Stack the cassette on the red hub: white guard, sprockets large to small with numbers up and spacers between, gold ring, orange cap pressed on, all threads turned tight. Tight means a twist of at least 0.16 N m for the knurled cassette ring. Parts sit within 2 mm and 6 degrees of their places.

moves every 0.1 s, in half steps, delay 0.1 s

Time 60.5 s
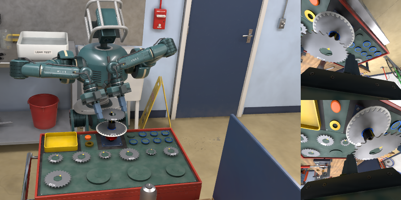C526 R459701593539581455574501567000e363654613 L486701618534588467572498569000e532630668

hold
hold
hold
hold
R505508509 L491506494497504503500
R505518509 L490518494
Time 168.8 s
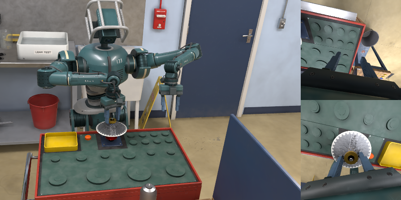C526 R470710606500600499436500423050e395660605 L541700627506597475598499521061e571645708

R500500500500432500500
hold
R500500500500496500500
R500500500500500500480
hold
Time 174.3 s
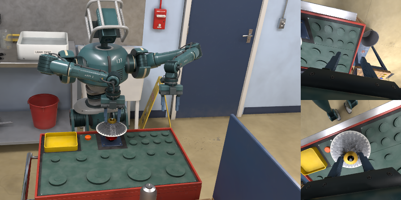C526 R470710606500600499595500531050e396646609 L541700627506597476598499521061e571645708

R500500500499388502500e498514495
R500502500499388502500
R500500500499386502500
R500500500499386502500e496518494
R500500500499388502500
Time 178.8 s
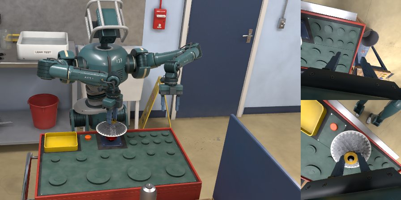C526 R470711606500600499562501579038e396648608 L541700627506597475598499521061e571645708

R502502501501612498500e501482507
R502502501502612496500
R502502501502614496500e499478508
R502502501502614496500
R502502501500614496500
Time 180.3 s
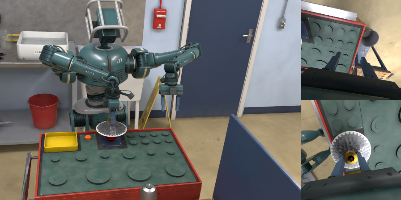C526 R470711606501600499522499402038e398636614 L541700627506597476598499521061e571645708

R499502502500498500512
hold
hold
R500500500
R500500500500492500500
R500500500499456502500
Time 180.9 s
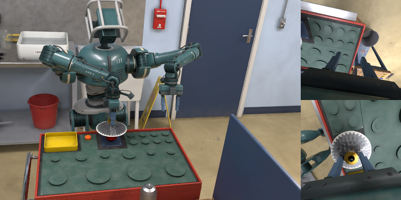C526 R470711606501600499523499403050e398636613 L541700627506597475598499521061e571645708

R501500498499414502500
R501500498499394502500e494524489
R500500500500392500500
R500498500498390499500e493520491
R498500499499390502500
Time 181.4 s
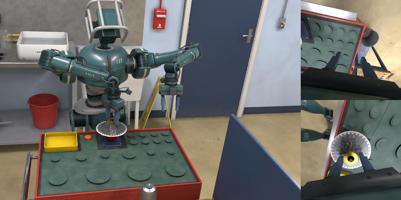C526 R471711606500600499586499450050e396642611 L541700628506597475598499521061e571645708

R500500500499388502500
R500500500499390502500e497522490
R500500500497390501500
R500500500497392501500e498514495
R500500500499392502500
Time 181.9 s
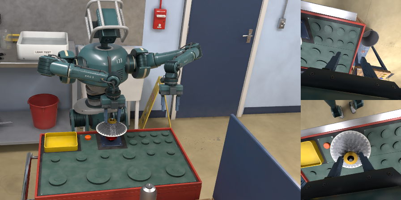C526 R470711606500600499589500546050e396647608 L541700627506597475598499521061e571645708

R501500498499390502500e498516495
R500500500499388502500
R500500500499390502500e498514495
R500500500499390502500
R500500500499390502500
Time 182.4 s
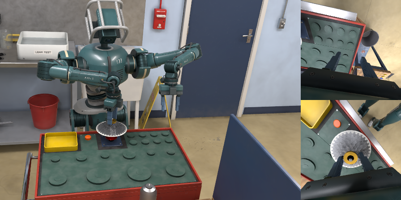C526 R470711606500600499508501600050e395652607 L541700627506597475598499521061e571645708

R500500500499390502500e500514496
R500500500499390502500
R500500500499390502500e499510497
R500502500500392500500
R501500498500390500500
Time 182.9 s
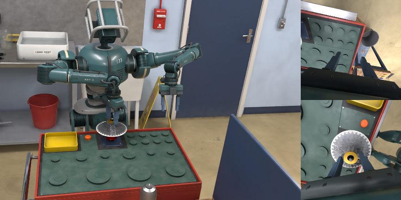C526 R470711606500600499420500560050e395656606 L541700628506597476598499521061e571645708

R500500500497390501500e501510498
R500500500497388501500
R500500500497390501500
R500500500499392502500e501508498
R500500500499396502500
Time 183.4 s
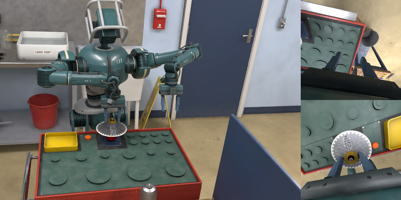C526 R470711606500600499406500465050e395659605 L541700627506597475598499521061e571645708

R500500500500434500500
hold
R500500500
R500500500500500500480
hold
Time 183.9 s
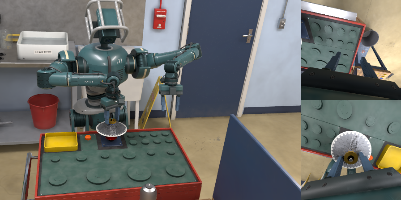C526 R470711606500600499427500431050e395660605 L541700627506597475598499521061e571645708

R500500500
hold
hold
hold
R500500500500508500500
R500500500500546500500
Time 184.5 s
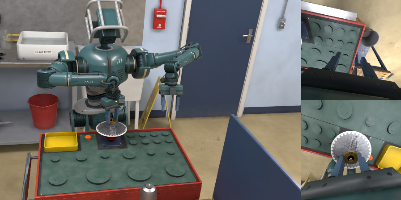C526 R470711606500600499427500432038e395660605 L541700627506597476598499521061e571645708

R500500500501588498490e499488502
R500500500501608498500
R502500501501610498500
R502500501501614498500e498486504
R502500501502612496500
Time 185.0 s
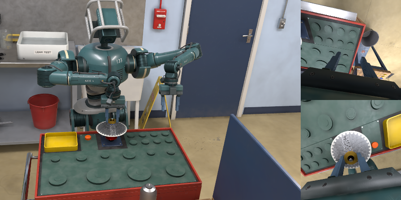C526 R470711606499600499400499507038e396657605 L541700627506597476598499521061e571645708

R502500501502614496500
R502500501502614496500e497486503
R502500501500614496500
R502500501500612496500
R502500501500612496500e498484506
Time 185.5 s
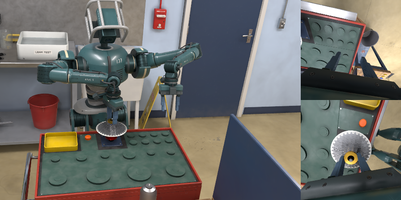C526 R470711606499600499456500590038e395654606 L541700627506597475598499521061e571645708

R502500501501612498500
R502500501501612498500
R502500501501614498500e500480506
R502500501501612498500
R502500501501612498500
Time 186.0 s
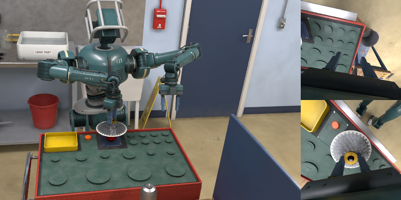C526 R470711606500600499554501584038e396649608 L541700627506597475598499521061e571645708

R502500501501612498500e500482506
R502500501502612496500
R502500501502612496500
R502500501502612496500e501478509
R502500501500612496500
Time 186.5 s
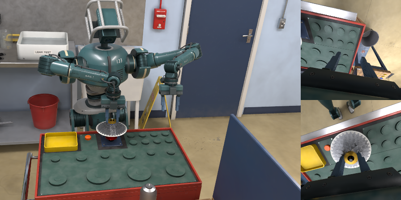C526 R470711606499600499600501498038e397644610 L541700627506597476598499521061e571645708

R502500501500614496500
R502502501500614496500e500478511
R502500501500606496500
R502500501501568498500
R502500501501530498490
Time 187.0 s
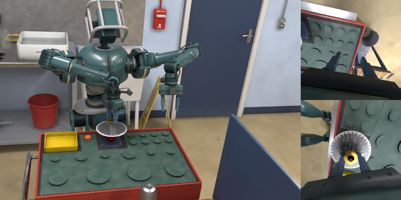C526 R470711606500600499556499417040e398639612 L541700627506597476598499521061e571645708

hold
R498502499
hold
hold
R498502499499502502510
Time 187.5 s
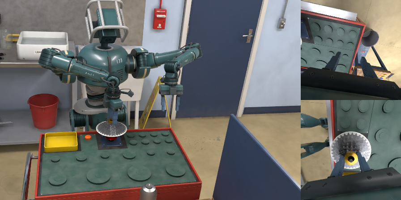C526 R471711606501600499551499414039e397639612 L541700627506597475598499521061e571645708

hold
hold
hold
R499496502500494500500
R499486502500480500500
R496474498500460500500
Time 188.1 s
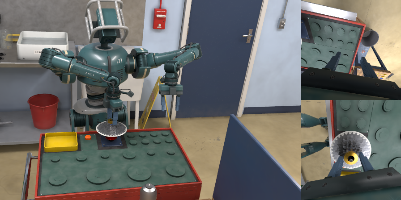C526 R470710606500600499553500416049e397639612 L541700627506597476598499521061e571645708

R492466499500440500500e484496502
R483462500500424500495e476498501
R474462500500412500500e468502500
R463470500500408500500
R455478499499406502500
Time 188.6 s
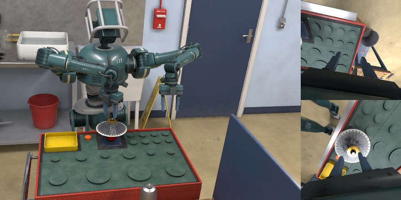C526 R466701606501600500593499464044e390639612 L541700627506597475598499521061e571645708

R446486500499404502500
R440494499501406503500e442520500
R435510500501406503500e438524503
R434532499499406502500e436534502
R440558499500416500500e444544501
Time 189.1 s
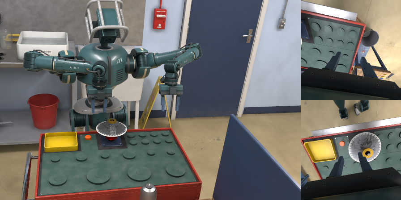C526 R451701606500600500588500548044e374646612 L541700628506597475598500521061e571645708

R452582500500434500500e458550498
R470594501501458503500e474548494
R485592500499478502500e490540492
R494574500500492500500e499530493
R498552499500498500500
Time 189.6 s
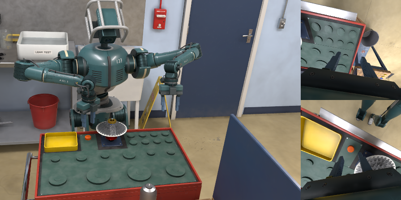C526 R441722606499600500559501581044e368658610 L541700627506597475598499521061e571645708

R500530500
hold
R500502500
hold
hold
R501510498
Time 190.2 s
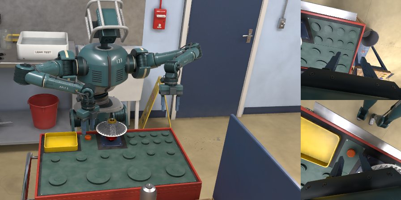C526 R441728606499600500558501581044e368659610 L541700627506597476598499521061e571645708

R503522499501500498500
R502534501
R500536500
R500530500
R500520500
